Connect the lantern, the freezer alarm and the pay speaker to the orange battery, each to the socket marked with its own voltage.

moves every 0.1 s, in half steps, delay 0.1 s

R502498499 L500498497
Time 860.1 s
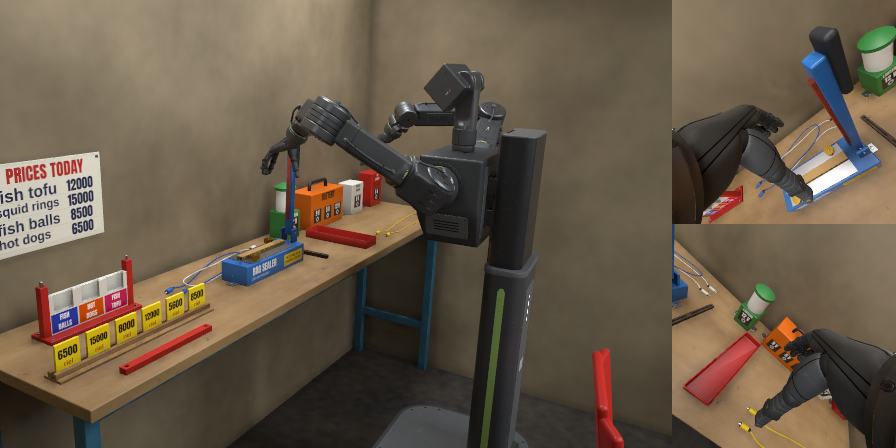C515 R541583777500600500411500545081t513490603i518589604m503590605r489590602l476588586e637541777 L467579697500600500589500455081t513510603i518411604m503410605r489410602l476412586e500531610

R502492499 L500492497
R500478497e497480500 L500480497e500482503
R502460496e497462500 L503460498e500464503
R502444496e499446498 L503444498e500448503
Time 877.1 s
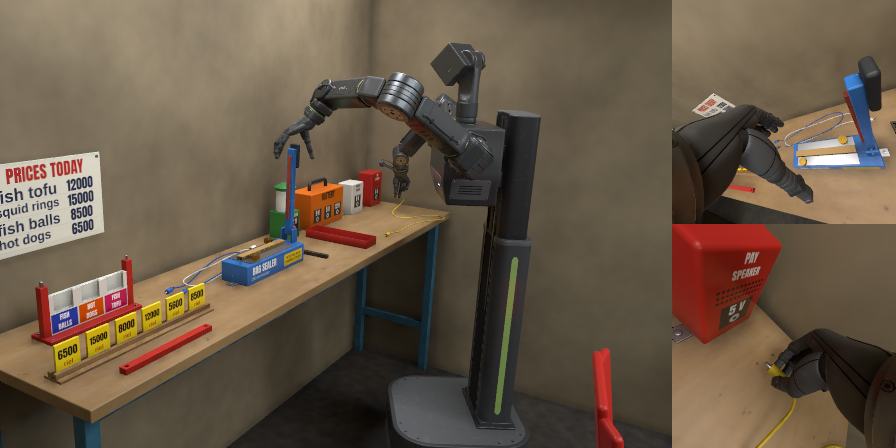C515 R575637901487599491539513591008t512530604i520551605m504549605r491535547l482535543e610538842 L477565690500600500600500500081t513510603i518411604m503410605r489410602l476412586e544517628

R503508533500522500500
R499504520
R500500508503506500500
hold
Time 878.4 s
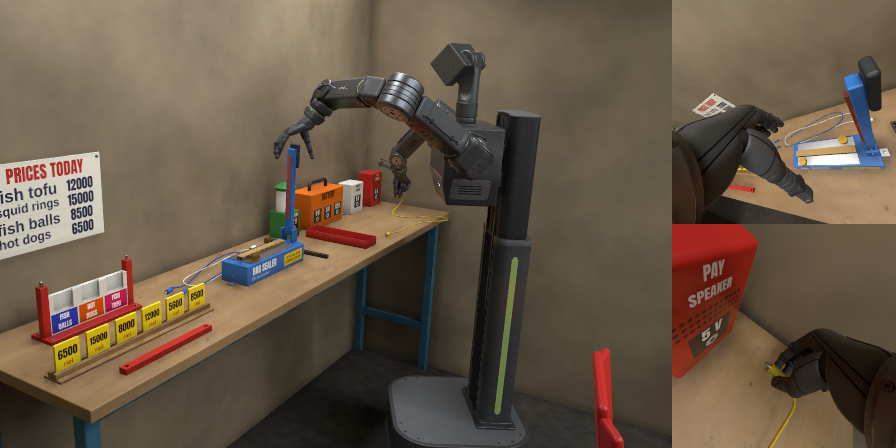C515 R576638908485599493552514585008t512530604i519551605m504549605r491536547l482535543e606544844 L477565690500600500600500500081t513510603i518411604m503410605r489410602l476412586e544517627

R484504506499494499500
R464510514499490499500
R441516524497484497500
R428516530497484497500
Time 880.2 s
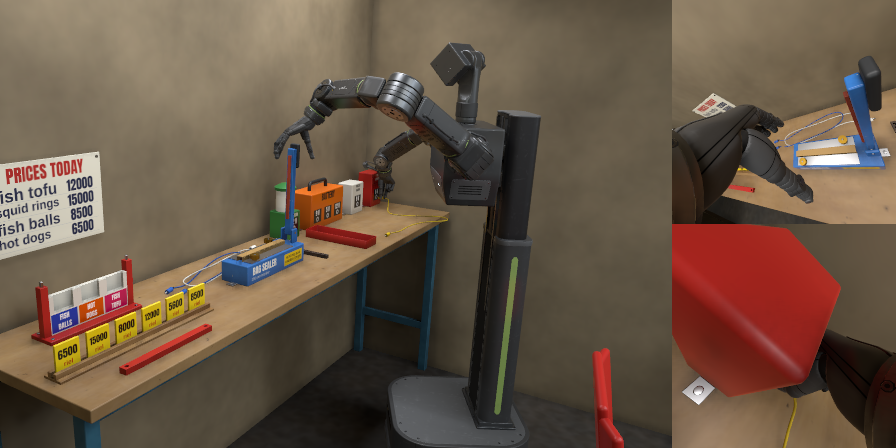C515 R560642915489599490542513590008t512530604i519551605m504549605r491536547l482535543e597559845 L477565690500600500600500500081t513510603i518411604m503410605r489410602l476412586e544517627

R491498502501508501500
R491498502501512501500
hold
R494498500500506503500
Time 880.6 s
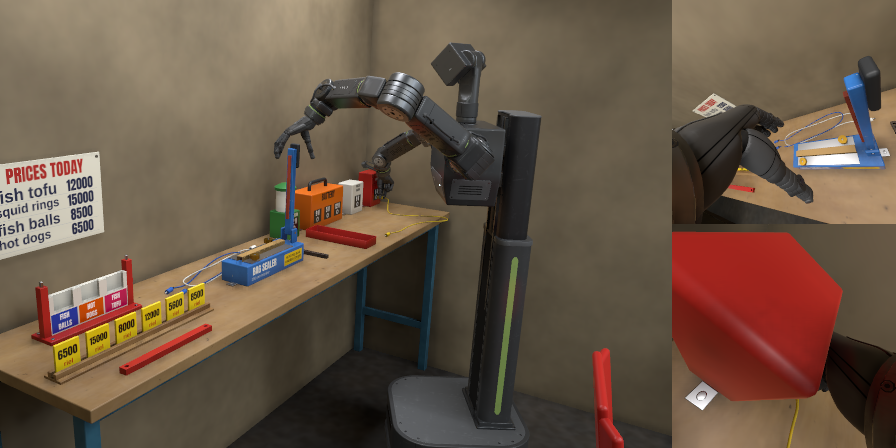C515 R559642916488599491547513587008t510530604i519550605m504549605r491536547l482535543e595561845 L477565690500600500600500500081t513510603i518411604m503410605r489410602l476412586e544517628

Rt505523490i499491496m500487493
R497498500
hold
hold
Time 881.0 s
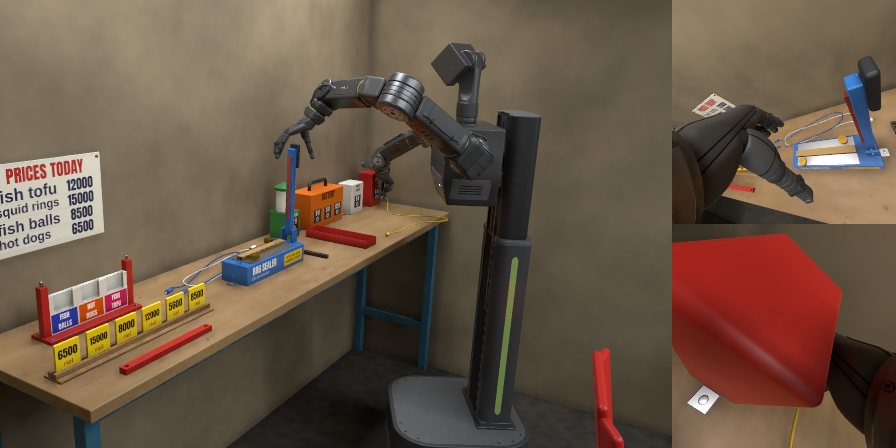C515 R559642916488599491548514587007t510530604i519550605m504549605r491536547l482535543e595561845 L477565690500600500600500500081t513510603i518411604m503410605r489410602l476412586e544517628

hold
R494498500501502501500t506523490i499491497
R494498500501504501500
R493498501501506501500
R493498501500508503500
hold
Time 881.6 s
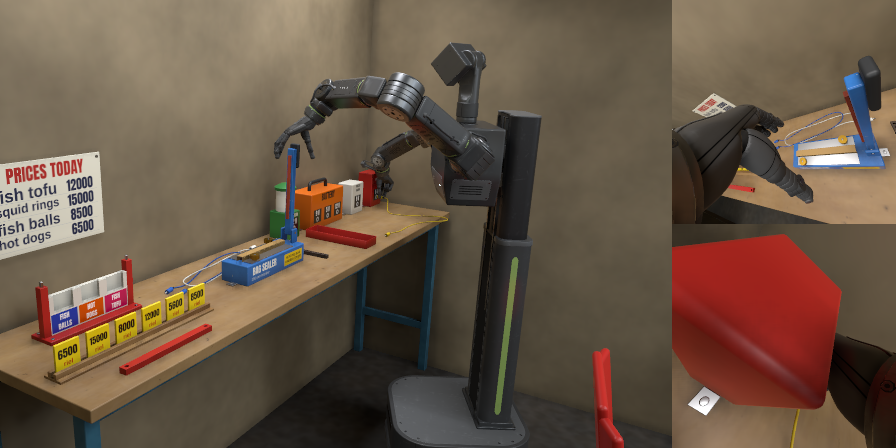C515 R558642916487599492550513586007t510530604i519550605m504550605r491536547l482535543e594562845 L477565690500600500600500500081t513510603i518411604m503410605r489410602l476412586e544517628

Rt508523490
R494500500
hold
hold
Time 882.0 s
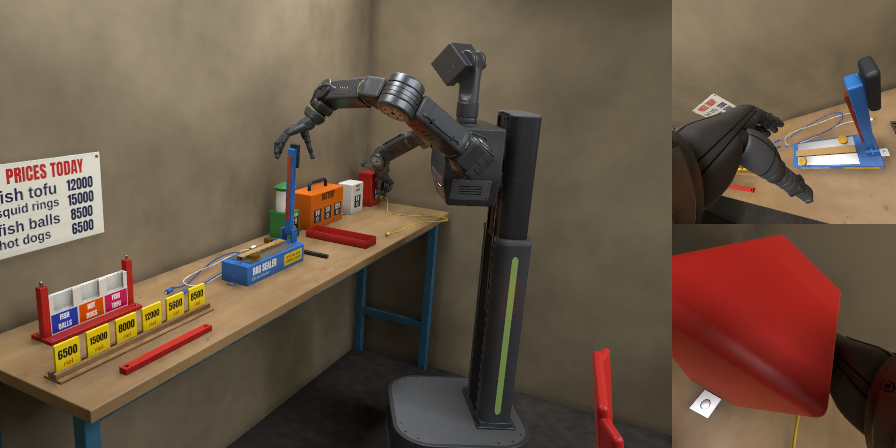C515 R558641916487599492552514584007t509530604i519550605m504550605r491536547l482535543e594563845 L477565690500600500600500500081t513510603i518411604m503410605r489410602l476412586e544517628

R496500498500494500500t509522491
R499500499500490500500
R500500497501488499500
R502498496501488499500t506516494i499494498m500490495
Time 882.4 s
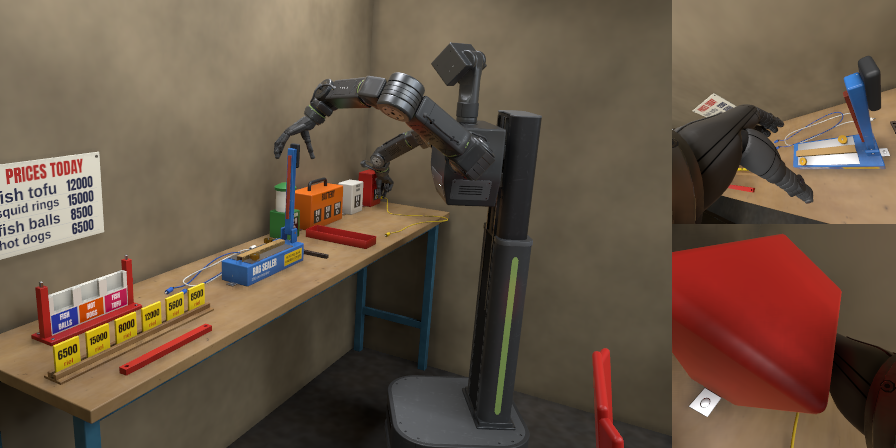C515 R558642916487599492550514585007t510530604i519550605m504549605r491536547l482535543e594562845 L477565690500600500600500500081t513510603i518411604m503410605r489410602l476412586e544517628

R502498496500490500500t501506498i500498499m500497498
Rt499500500i500500499m500501500
Rt499499500i500501500m500502500
R500498497500500500500t499498500i500501500m500502500
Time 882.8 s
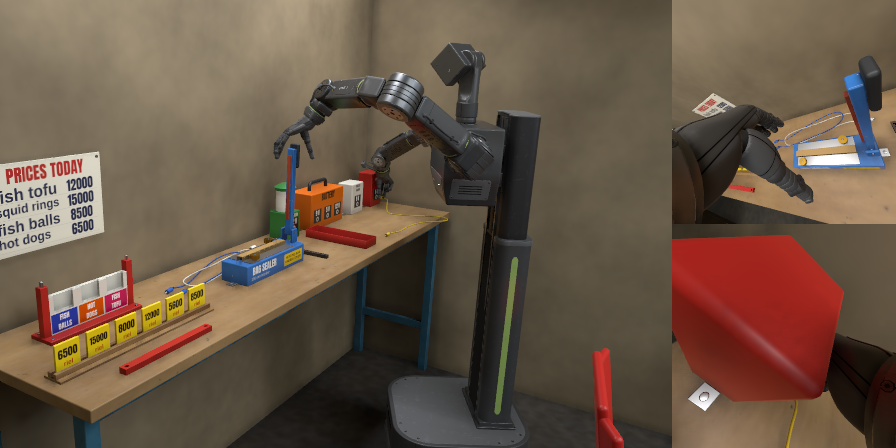C515 R558642916488599491545513588011t511528605i520552605m504551605r491536547l482535543e595561845 L476565690500600499600500500081t513510603i518411604m503410605r489410602l476412586e544517628

Rt500498500i500502500m500502500
Rt500494500i500504500m500504500r500499501l500500501
Rt501495500i500505500r500498503l500499503
Rt502497499i500503500m501502500r500499505
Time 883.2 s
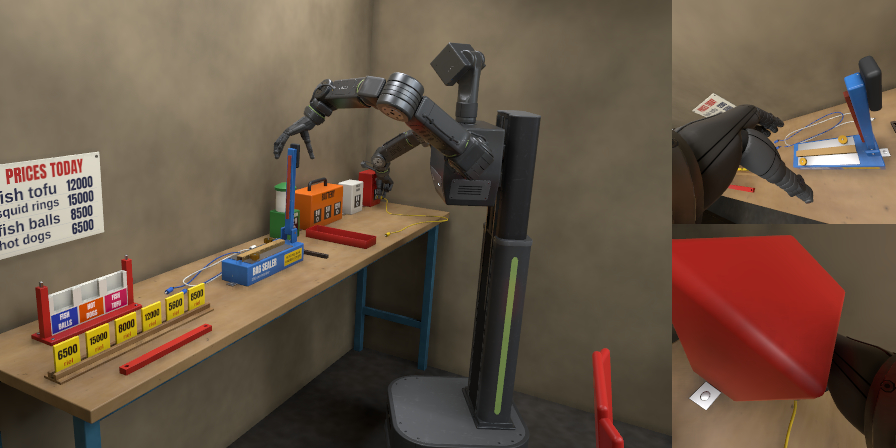C515 R558642916488599491545513588016t510526605i520554605m504553605r492535547l482535543e595561845 L476565690500600500600500500081t513510603i518411604m503410605r489410602l476412586e544517627

Rt502499500i500499500l501498504
Ri500498500r500500502
R506498497500496500500t501500500r500500502l501499503
R510500496501490501500
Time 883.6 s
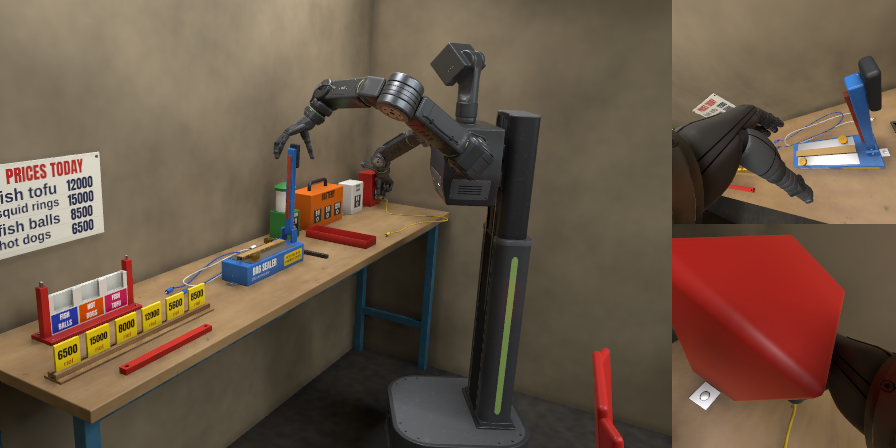C515 R558642916488599491545513588021t512522604i520556605m505555605r492534552l482533548e595561845 L477565690500600500600500500081t513510603i518411604m503410605r489410602l476412586e544517627

R512502495501486501500r500500502
R513502494501486501500r500500502l500500501
R513502494500486500500
R513500494501486499500
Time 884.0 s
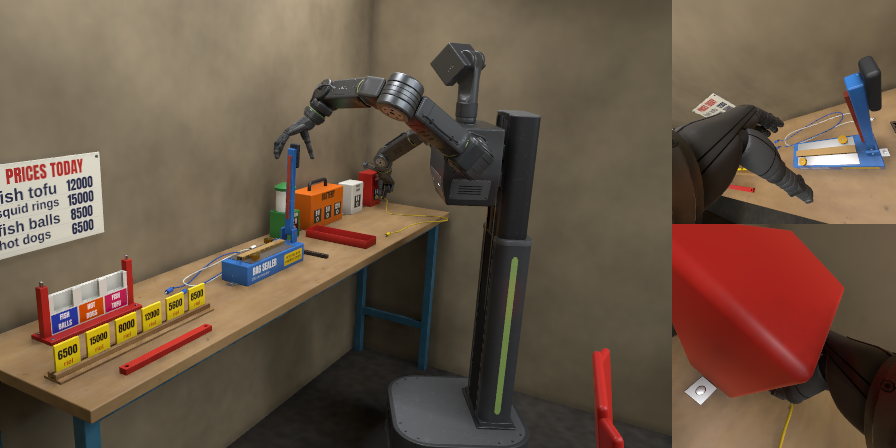C515 R560642915488599491539513591020t513523604i520555605m505555605r492534554l482533550e597558845 L477565690500600500600500500081t513510603i518411604m503410605r489410602l476412586e544517627

Rr500500501
hold
hold
Rt500502500i500499500m500498500
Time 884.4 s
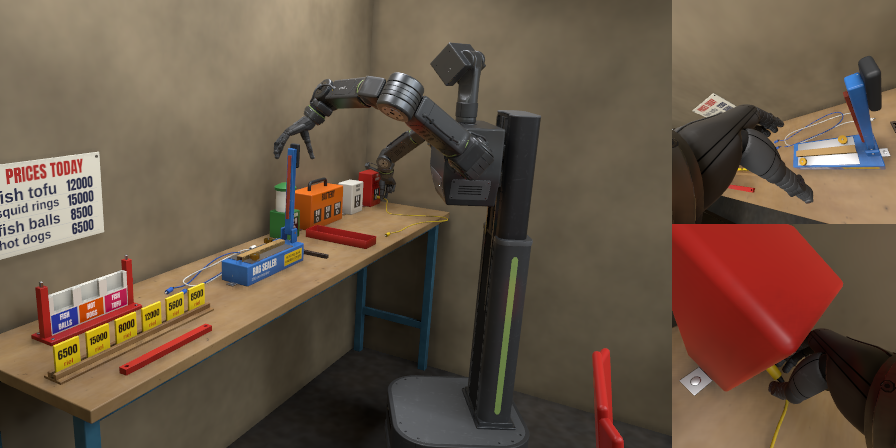C515 R561643915490599491534512593020t513523604i520555605m505555605r492534555l482533550e598557845 L477565690500600500600500500081t513510603i518411604m503410605r489410602l476412586e544517627

Rt500504500i500496500m500496500
Rm500496500
Rt500504500i500496500m500496500
Rt500504500i500496500m500496500
Rt500499500i500496500m500496500
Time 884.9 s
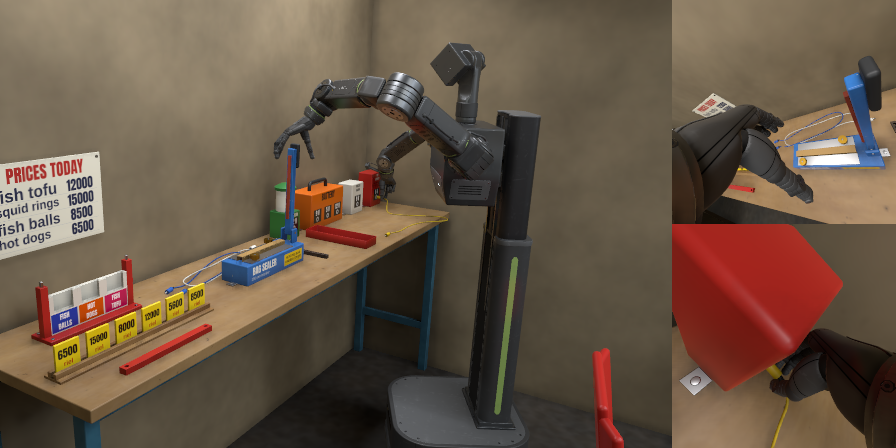C515 R561643915490599491534512593013t513526604i520552605m505551605r492534555l482533550e598557845 L477565690500600500600500500081t513510603i518411604m503410605r489410602l476412586e544517627

Ri500501500m500495500
Rm500495500
Rm500495500
Rt500504499i500498499m500499499
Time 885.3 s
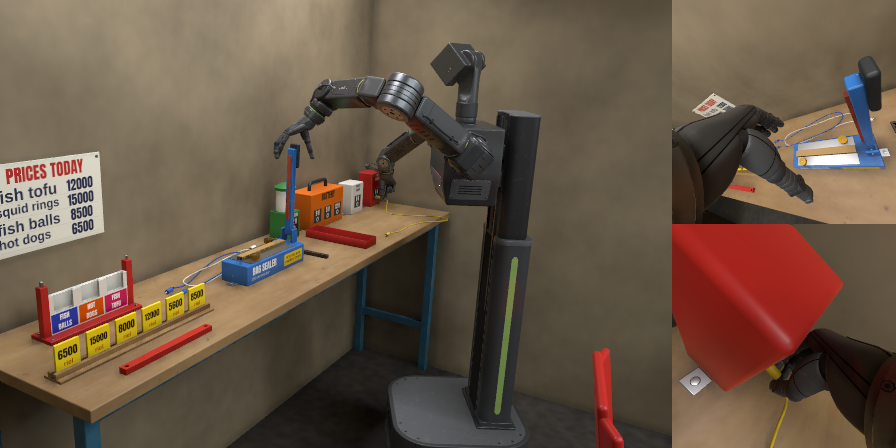C515 R561643915490599491534512593011t512525604i520551605m505545605r492534555l482533550e598557845 L477565690500600500600500500081t513510603i518411604m503410605r489410602l476412586e544517627

Rt501512497i499493499m500497498r500500498l500501499
Rt502516496i499492498m500496497l501500498
R501498499t502511497r500500497
R497498500t502512496m499495497l501500498
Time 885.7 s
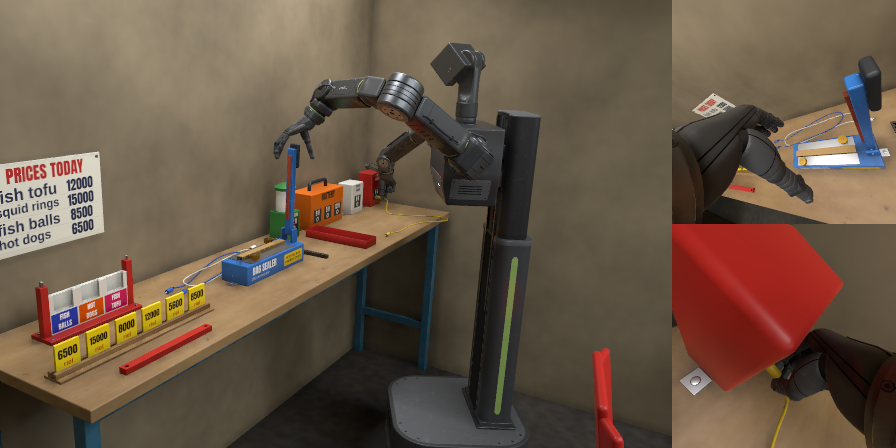C515 R561643915490599491534512593006t512528604i520550605m505544605r492534554l482533549e598557845 L477565690500600500600500500081t513510603i518411604m503410605r489410602l476412586e544517627

R494498500t502514495i499492497m499494497r500500498l500500498
R493496501r500500498l500500498
R490496501t503516494i499492497m500494497r500500498l500500498
R489496502t504518494i498491497m500493497r500500498
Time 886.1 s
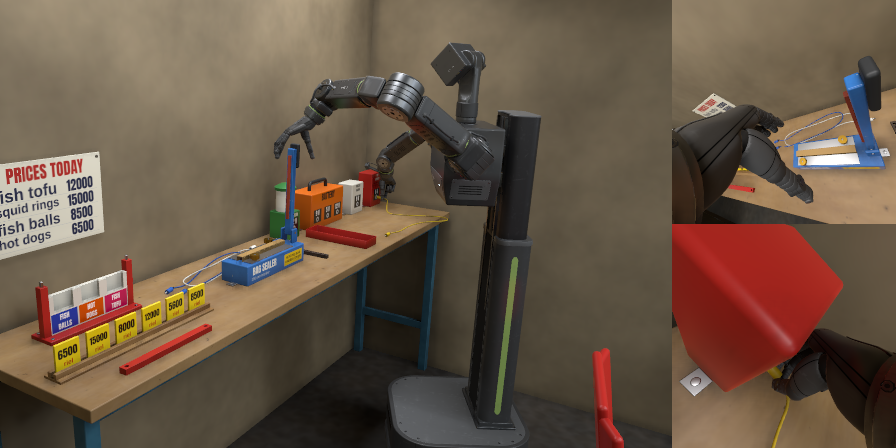C515 R561642915490599491534512593006t510528604i520549605m505543604r492534551l482533546e598558845 L477565690500600500600500500081t513510603i518411604m503410605r489410602l476412586e544517628

R486496502t505520492i498490496m500492496r500500498l500501498
R484498503m499492496r500500498
R483498505r500501498
R484498503l500501499
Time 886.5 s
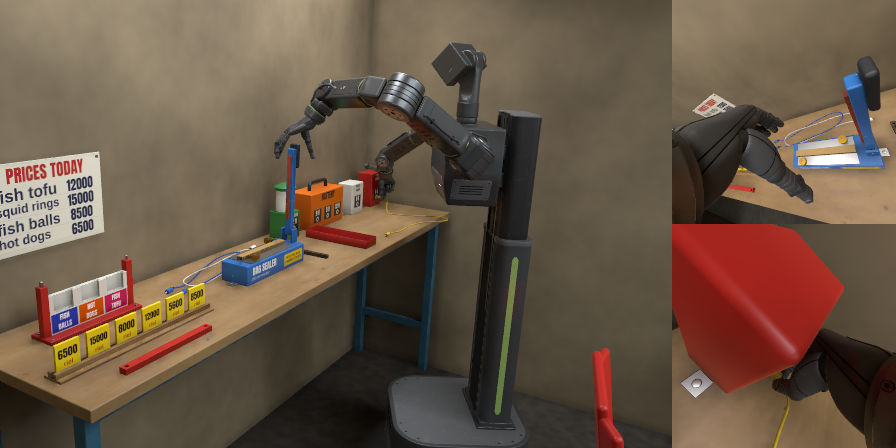C515 R561642915490599490534512593005t510528604i519548605m506543604r492534549l482534544e597559845 L477564690500600500600500500081t513510603i518411604m503410605r489410602l476412586e544517628

hold
hold
Ri499490497r499501499l500501499
hold
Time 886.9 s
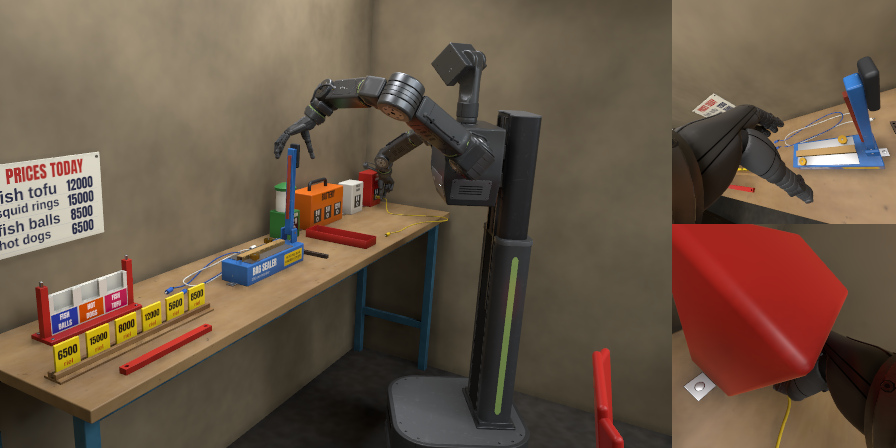C515 R560642916490599491534512593005t509529604i519549605m504543604r492535548l482535543e597559845 L477564690500600500600500500081t513510603i518411604m503410605r489410602l476412586e544517628

hold
R489496499
R489494499
hold
R490498501
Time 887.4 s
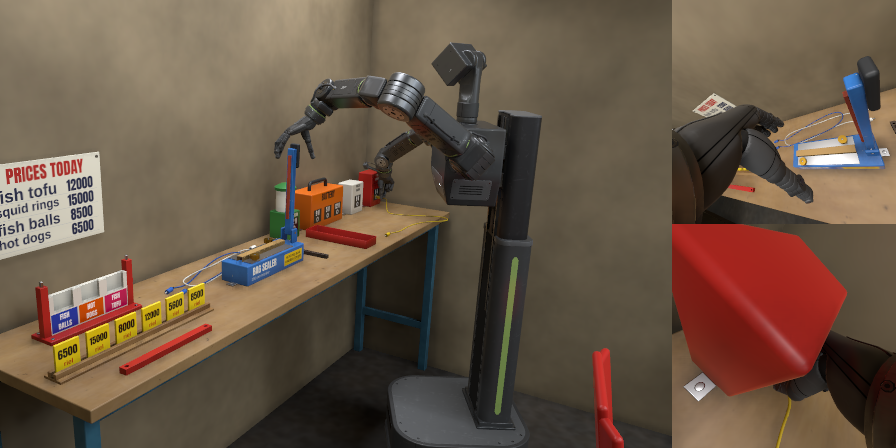C515 R560642916490599491534512593005t509529604i519549606m504543604r491535547l482535543e597559845 L477564690500600500600500500081t513510603i518411604m503410605r489410602l476412586e544517628

R490500501t506521492i499489495m500491495r500501500
R490504498
R489504497
R488502492
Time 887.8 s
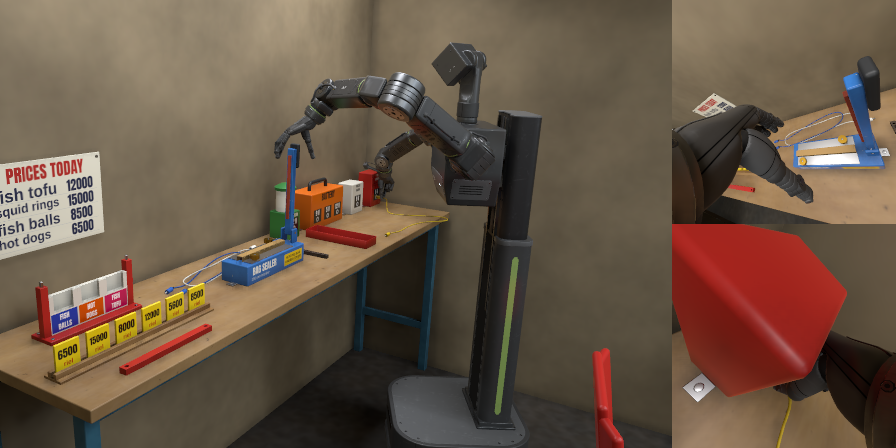C515 R560642916490599491534512593005t509529604i520548605m505543604r491536547l482535543e596560845 L477564690500600500600500500081t513510603i518411604m503410605r489410602l476412586e544517628

R488500492500498503500
R488498492
R489494494
R490494495
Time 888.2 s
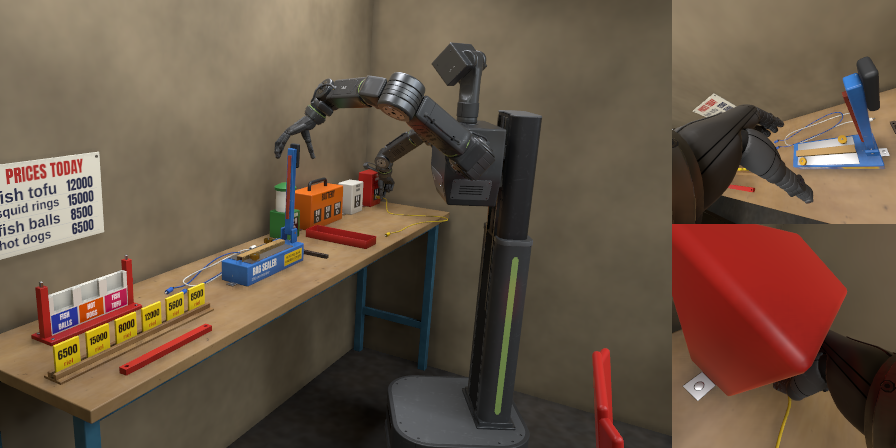C515 R560642916490599491534512593005t509529604i520549605m506544605r491536547l482535543e597559845 L477564690500600499600500500081t513510603i518411604m503410605r489410602l476412586e544517628

R492496497
R494498497
R496498496
R499498496
